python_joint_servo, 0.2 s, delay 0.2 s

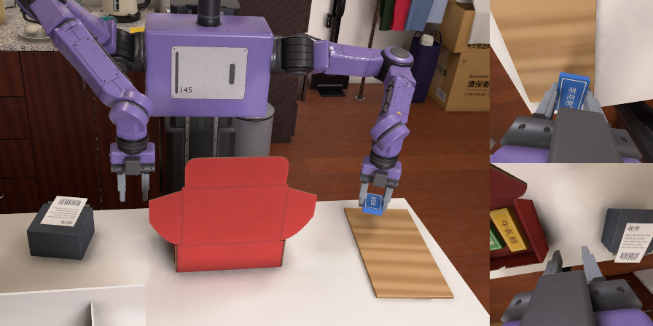R joints 143 32 30 117 -39 -64 65, 443 -188 144, 0 -1 -100, 4 -100 1, 40. L joints 122 96 46 120 -68 -99 36, 381 421 66, -1 0 -100, -34 -94 0, 49. Torso joints 713. Base. Camera 1526 -122 873, -85 15 -51, 13 99 7
right.servo_j([2.493, 0.553, 0.525, 2.046, -0.673, -1.109, 1.134])
right.gripper.move(0.040)
left.servo_j([2.135, 1.681, 0.811, 2.094, -1.191, -1.727, 0.623])
left.gripper.move(0.049)
torso.move(0.713)
base.move(0.000, 0.000, 0.000)

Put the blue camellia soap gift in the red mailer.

right.servo_j([2.489, 0.556, 0.524, 2.042, -0.673, -1.109, 1.129])
left.servo_j([2.137, 1.529, 0.806, 2.119, -1.145, -1.676, 0.796])
left.gripper.move(0.046)
